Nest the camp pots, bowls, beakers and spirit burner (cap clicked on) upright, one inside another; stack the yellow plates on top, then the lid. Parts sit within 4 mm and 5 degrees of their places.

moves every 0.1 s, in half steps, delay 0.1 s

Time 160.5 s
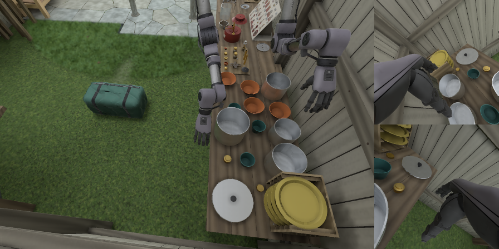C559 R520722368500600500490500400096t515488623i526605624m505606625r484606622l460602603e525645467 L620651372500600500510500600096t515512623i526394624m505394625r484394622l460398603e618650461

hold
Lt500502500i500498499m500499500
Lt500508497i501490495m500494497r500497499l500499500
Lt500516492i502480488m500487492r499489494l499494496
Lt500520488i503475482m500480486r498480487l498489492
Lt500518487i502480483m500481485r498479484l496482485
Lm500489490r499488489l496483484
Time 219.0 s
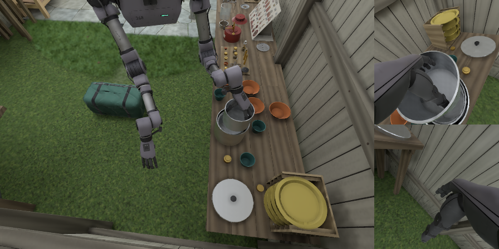C559 R446751349500600500515500401096t515488623i526605624m505606625r484606622l460602603e426674447 L558704391479597491420488558096t516499626i527383617m505381618r483382615l459392599e525684483

Ll495480477
hold
hold
hold
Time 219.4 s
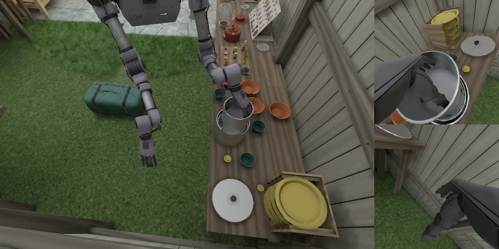C559 R446750349500600499515499401096t515488623i526605624m505606625r484606622l460602603e426674446 L558704390479597491420488558096t516499626i527383617m505382618r483382615l459392599e525684482

Lm500491496
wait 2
L500500500
hold
Lm500491496l495479476
hold
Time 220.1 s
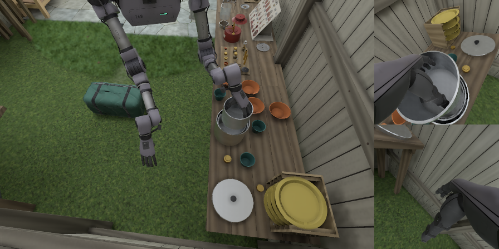C559 R446750349500600499515499401096t515488623i526605624m505606625r484606622l460602603e426674447 L558704391479597491420488558096t516500626i527383617m505382619r483382615l459392599e525684482

Lm500491496l495479475
Ll495478475
hold
Lm500492496
hold
hold
hold
hold
hold
Lm500492496
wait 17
Lm500492497
hold
hold
hold
hold
hold
hold
hold
hold
hold
hold
Lm500493496
hold
hold
hold
hold
hold
hold
hold
hold
Lm500492497
hold
hold
hold
hold
hold
hold
hold
L498518500500500502500
L496538501501500506500
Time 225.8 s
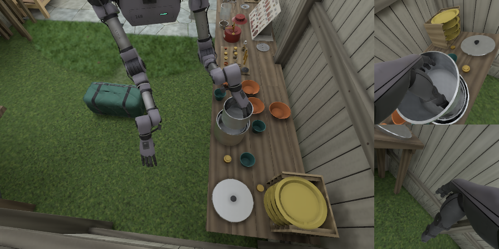C559 R446750349500600499515499401096t515488623i526605624m505606625r484606622l460602603e426674447 L558704390479597491420488558096t515500626i527383617m505382619r483382615l459392598e525684483

L497558503
L500570500
L500582500
L500588500500500500500
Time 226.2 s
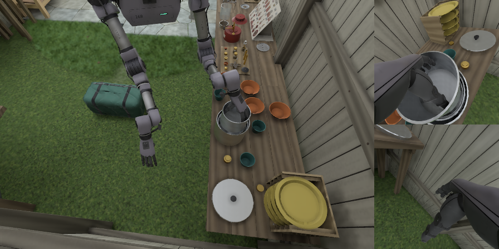C559 R446750349500600499515499401096t515488623i526605624m505606625r484606622l460602603e426674447 L557717391476597491420485558096t515500626i527383617m505382619r483382615l459392598e523685486

L500590500
L500586500
L500572500
L500558500
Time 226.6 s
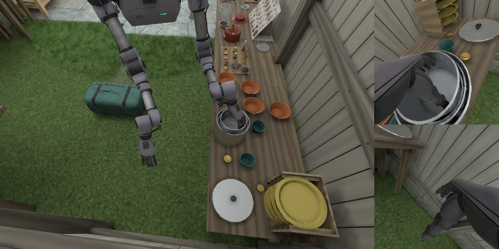C559 R445750349500600499515499401096t515488623i526605624m505606625r484606622l460602603e426674447 L557736391475597492420485559096t515500626i527383617m505382619r483382615l459392598e521685486

L500540500
L502528500t512542479i499506504m500499502r501506504l496481480
L504516499t512544476i500503502m500496500r500502501l495480478
L505504497t512541479i499505503m500501502r500505503l496482481
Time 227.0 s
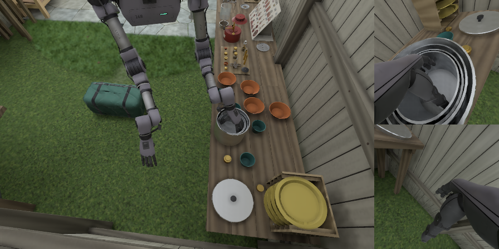C559 R445750349500600499515499401096t515488623i526605624m505606625r484606622l460602603e426674447 L557744391476597492420485559096t515500626i527385619m505382620r483385617l459392599e520685486

L505498497t512541479i500502501r500501501l496482481
L505500497t512538482i500504503m500504503r500504503l496483485
L505500497t512538481i500502501r500502501l496482485
L505500497t513534484i499505502m500505503r500504502l496484488
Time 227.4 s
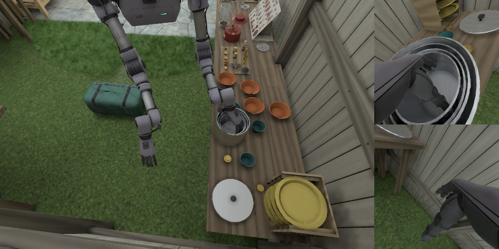C559 R446750349500600499515499401096t515488623i526605624m505606625r484606622l460602603e426674447 L558745390476597491420485558096t514505625i527389622m505387623r483388619l460396601e521685485

L503500497m500505502l497485488
Lm500504501l497485489
L502500500t512531485m500502500l497485489
Lt506513495i500501500m500504500r500502501l498490494
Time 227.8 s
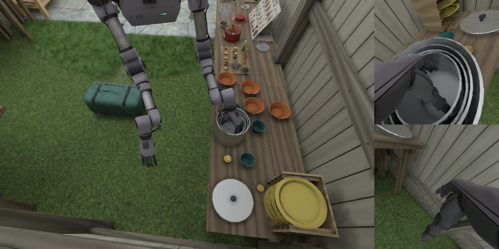C559 R446750349500600499515499401096t515488623i526605624m505606625r484606622l460602603e426674447 L559744390477597491420486558096t515509624i526397625m505392625r484392621l461399603e521685484

Lt501502499i500503500m500506500r501505501l499498499
Lt500501500r501505501l500499500
Lt499500500i500498499m500504500r500505500l500500501
Lt499496501i501495499m500501500r500504500l500501501
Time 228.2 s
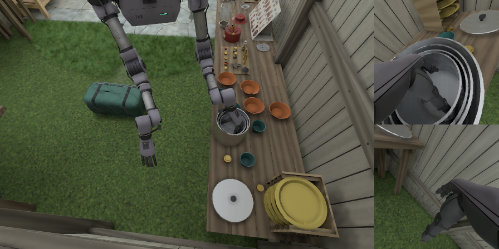C559 R445750349500600499515499401096t515488623i526605624m505606625r484606622l460602603e426674447 L559744390476597491420486558092t516508624i525404627m505398625r484396622l460399603e521685484

Lt500484503i500501500m500504500l501503502
L500500500t500474503i500507502m500506501
hold
Lt500513498i501492498m500498500
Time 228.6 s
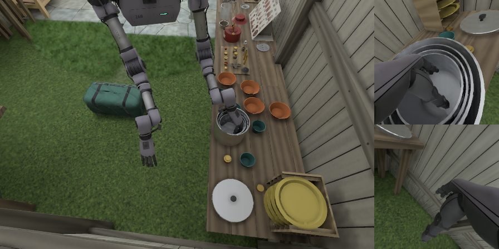C559 R446750349500600499515499401096t515488623i526605624m505606625r484606622l460602603e426674447 L559744390476597491420485558067t515489627i524409628m505403626r484400622l461402605e522685484

Li501490497
hold
L500498500t500507498
L500482500
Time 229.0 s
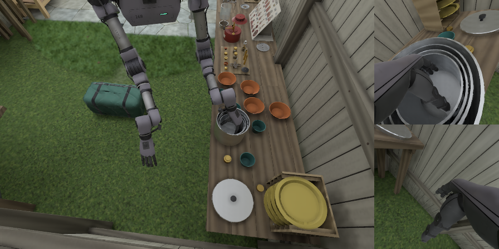C559 R446750349500600499515499401096t515488623i526605624m505606625r484606622l460602603e426674447 L559744390476597491420485558090t515505625i525401626m505400626r484400622l461402605e522685484

L500464500
L500442500
L500436500
L500460500
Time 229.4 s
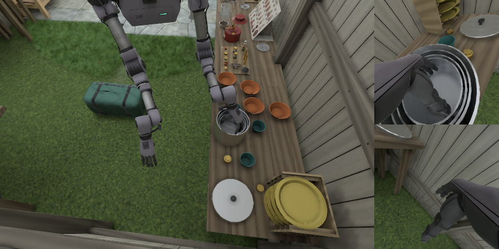C559 R446750349500600499515499401096t515488623i526605624m505606625r484606622l460602603e426674447 L559735389476597491420486558092t515507624i525400625m505400626r484400622l461402605e523685486

L500488500
hold
hold
Li500499500m500499500r500501500
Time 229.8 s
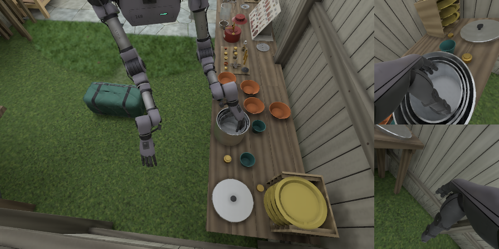C559 R446750349500600499515499401096t515488623i526605624m505606625r484606622l460602603e426674447 L559732390476597491420485558092t515507624i525400625m505400626r484400622l461402605e523685485

Lt500502500i500497500m500498500r502518499l502508503
Lt500504499i500496499m500496500r504548484l507535503
Lt500505499i500496499m500495500r504555459l512557482
Lm500496500r502536448l509548456
Ll504522454
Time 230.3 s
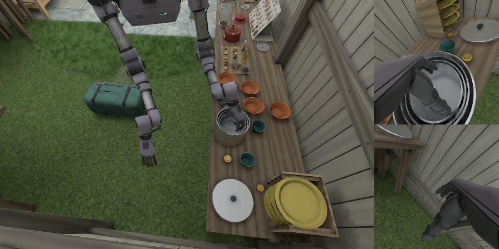C559 R446750349500600499515499401096t515488623i526605624m505606625r484606622l460602603e426674447 L559732390476597491420485558096t515511623i526396625m505395626r489456592l472453598e523685485

hold
Lr500500496
R496498499 L501498504t500494502i500502501m500501500l500499498
R478492492494502501500 L512490518501498496500t500491501i499505501m500505499l500500499
